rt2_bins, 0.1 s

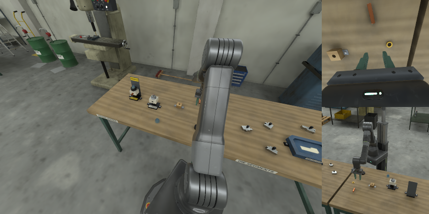R 590 221 922, 0 0 -100, 31 -95 0, 42. Base. Camera -104 53 1531, 56 44 -70, 62 -78 0

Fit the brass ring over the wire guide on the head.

0 134 118 124 128 128 128 157 128 128 128
